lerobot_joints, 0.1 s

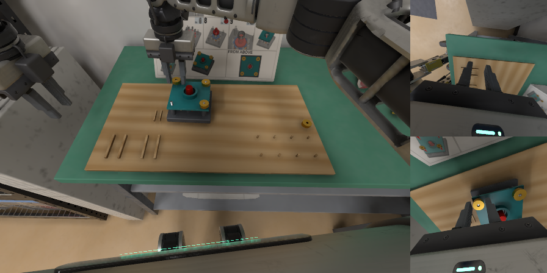R joints 93 -2 -95 54 -84 87 -114, 528 32 80, 0 1 -100, -20 -98 0, 31. L joints 104 64 -97 113 98 -93 125, 398 277 127, 0 0 -100, 97 -25 0, 28. Torso joints 380. Base. Head -6 56. Camera 111 -7 391, 56 -6 -83, -11 -99 0
{"right_j1.pos": 93.2, "right_j2.pos": -1.6, "right_j3.pos": -95.2, "right_j4.pos": 53.7, "right_j5.pos": -84.1, "right_j6.pos": 87.4, "right_j7.pos": -113.6, "right_grip.pos": 28, "left_j1.pos": 104.3, "left_j2.pos": 64.0, "left_j3.pos": -97.1, "left_j4.pos": 113.3, "left_j5.pos": 98.0, "left_j6.pos": -92.8, "left_j7.pos": 124.7, "left_grip.pos": 25, "t1.pos": 380.1, "forward.pos": 0.0, "left.pos": 0.0, "turn_left.pos": 0.0, "pan.pos": -6.1, "tilt.pos": 56.0}

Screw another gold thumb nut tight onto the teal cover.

{"right_j1.pos": 92.8, "right_j2.pos": -1.8, "right_j3.pos": -94.4, "right_j4.pos": 53.2, "right_j5.pos": -84.8, "right_j6.pos": 88.0, "right_j7.pos": -141.8, "right_grip.pos": 28, "left_j1.pos": 104.3, "left_j2.pos": 64.0, "left_j3.pos": -97.1, "left_j4.pos": 113.3, "left_j5.pos": 98.0, "left_j6.pos": -92.8, "left_j7.pos": 124.7, "left_grip.pos": 25, "t1.pos": 380.1, "forward.pos": 0.0, "left.pos": 0.0, "turn_left.pos": 0.0, "pan.pos": -6.1, "tilt.pos": 56.0}
